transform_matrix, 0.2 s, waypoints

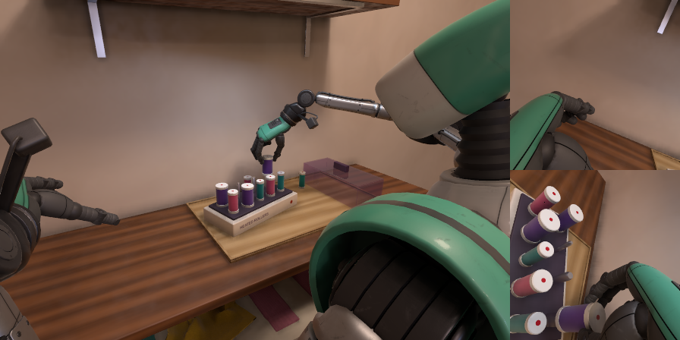R 669 -143 155, 28 -13 -95, 42 91 0, 27, tips 15 25 124, 24 67 125, 7 68 125, -10 42 56, -22 42 51. L 450 409 260, 49 -73 -48, -87 -43 -24, 96, tips 15 12 123, 21 -106 124, 4 -106 125, -13 -107 122, -28 -104 102. Base. Camera -8 452 452, 73 -59 -35, -63 -78 -1
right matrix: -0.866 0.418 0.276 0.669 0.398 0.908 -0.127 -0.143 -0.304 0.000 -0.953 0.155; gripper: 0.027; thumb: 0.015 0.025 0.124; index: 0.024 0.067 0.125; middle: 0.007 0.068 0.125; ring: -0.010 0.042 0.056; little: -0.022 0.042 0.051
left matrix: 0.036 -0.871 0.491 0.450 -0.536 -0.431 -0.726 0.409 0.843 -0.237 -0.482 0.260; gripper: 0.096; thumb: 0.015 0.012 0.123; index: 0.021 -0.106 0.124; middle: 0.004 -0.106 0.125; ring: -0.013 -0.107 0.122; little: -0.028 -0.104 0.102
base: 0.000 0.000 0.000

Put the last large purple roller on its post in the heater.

right matrix: -0.865 0.418 0.277 0.669 0.398 0.908 -0.128 -0.143 -0.305 0.000 -0.952 0.130; gripper: 0.012; thumb: 0.016 0.039 0.121; index: 0.023 0.060 0.123; middle: 0.006 0.061 0.123; ring: -0.011 0.042 0.057; little: -0.021 0.042 0.051
